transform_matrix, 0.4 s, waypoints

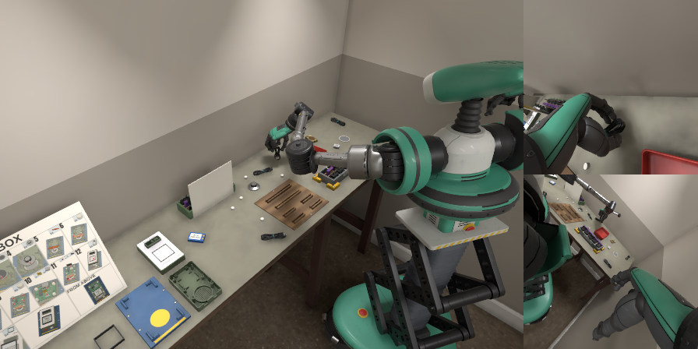R 211 -330 322, 1 0 -100, 71 71 0, 85, tips 15 -6 125, 21 100 126, 4 86 125, -10 40 66, -22 39 60. L 605 388 58, 0 0 -100, -32 -95 0, 27, tips 16 -25 124, 24 -67 125, 7 -67 125, -10 -42 56, -22 -42 51. Base. Camera -658 815 964, 76 -21 -62, -27 -96 0
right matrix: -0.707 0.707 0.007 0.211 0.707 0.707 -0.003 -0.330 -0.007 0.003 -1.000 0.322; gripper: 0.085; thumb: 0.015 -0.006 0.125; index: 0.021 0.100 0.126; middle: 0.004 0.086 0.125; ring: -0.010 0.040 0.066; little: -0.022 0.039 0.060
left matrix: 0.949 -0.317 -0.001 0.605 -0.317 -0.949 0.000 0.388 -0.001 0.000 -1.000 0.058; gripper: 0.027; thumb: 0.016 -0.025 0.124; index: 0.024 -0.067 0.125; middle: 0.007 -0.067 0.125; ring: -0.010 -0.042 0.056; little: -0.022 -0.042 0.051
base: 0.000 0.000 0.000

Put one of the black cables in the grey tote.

right matrix: -0.707 0.707 0.006 0.211 0.707 0.707 -0.003 -0.331 -0.007 0.002 -1.000 0.322; gripper: 0.096; thumb: 0.015 -0.012 0.123; index: 0.024 0.106 0.124; middle: 0.006 0.106 0.125; little: -0.021 0.039 0.060
left matrix: 0.948 -0.317 -0.001 0.605 -0.317 -0.948 0.000 0.388 -0.001 0.000 -1.000 0.060; gripper: 0.012; thumb: 0.017 -0.041 0.120; index: 0.023 -0.060 0.123; middle: 0.006 -0.059 0.122; little: -0.022 -0.042 0.050
